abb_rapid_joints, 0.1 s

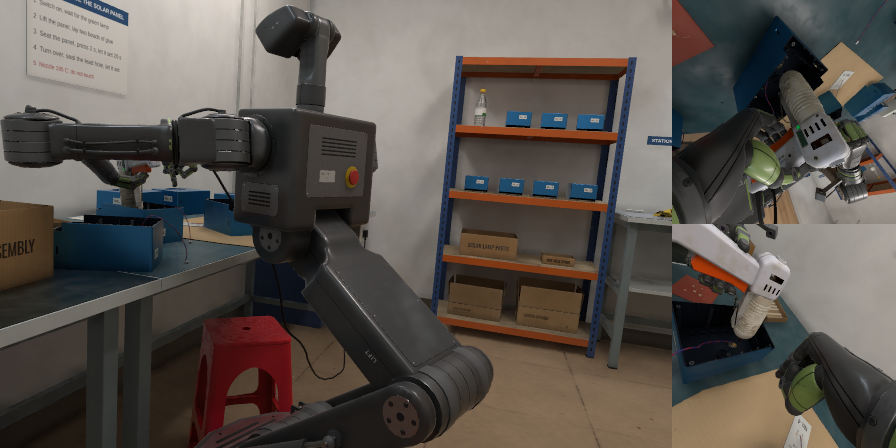R joints 78 29 -60 93 73 -70 10, 547 -23 869, 7 10 -99, 64 76 12, 0, tips 21 44 80, 18 48 124, 6 43 75, -10 40 66, -22 39 60. L joints 83 58 -80 88 148 -72 107, 479 138 921, -9 -97 21, 8 21 97, 50, tips 16 -14 125, 21 -79 126, 4 -78 125, -12 -77 122, -28 -71 109. Torso joints 227. Base. Camera -725 845 965, 61 -78 -12, -78 -62 7
T_ROB_R: MoveAbsJ [78.1,28.6,-60.4,93.3,73.0,-70.3,10.1], vmax, fine, tool0;
T_ROB_R: g_MoveTo 0.0;
T_ROB_R: Set_thumb [20.7,43.9,80.5];
T_ROB_R: Set_index [17.6,47.6,124.5];
T_ROB_R: Set_middle [6.0,43.5,74.5];
T_ROB_R: Set_ring [-9.9,39.9,66.4];
T_ROB_R: Set_little [-22.3,38.8,59.6];
T_ROB_L: MoveAbsJ [82.8,57.7,-79.7,88.0,148.5,-71.9,107.2], vmax, fine, tool0;
T_ROB_L: g_MoveTo 49.7;
T_ROB_L: Set_thumb [16.0,-13.8,124.9];
T_ROB_L: Set_index [21.3,-78.9,125.6];
T_ROB_L: Set_middle [4.3,-77.9,125.4];
T_ROB_L: Set_ring [-12.3,-77.0,121.9];
T_ROB_L: Set_little [-27.8,-71.0,109.3];
Set_torso [226.5];
Set_base [0.0,0.0,0.0];

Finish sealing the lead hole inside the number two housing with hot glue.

T_ROB_R: Set_thumb [21.0,44.5,80.7];
T_ROB_R: Set_index [17.6,47.2,124.6];
T_ROB_R: Set_middle [5.9,43.2,74.6];
T_ROB_R: Set_ring [-9.7,39.4,67.1];
T_ROB_R: Set_little [-22.2,39.0,59.7];
T_ROB_L: MoveAbsJ [82.8,57.8,-79.6,88.0,148.5,-71.9,107.2], vmax, fine, tool0;
T_ROB_L: g_MoveTo 34.4;
T_ROB_L: Set_thumb [14.5,-25.8,123.7];
T_ROB_L: Set_index [21.2,-71.7,124.8];
T_ROB_L: Set_middle [3.6,-70.5,123.1];
T_ROB_L: Set_ring [-12.1,-74.8,121.7];
T_ROB_L: Set_little [-28.1,-71.8,109.3];
Set_base [0.1,-0.1,0.0];
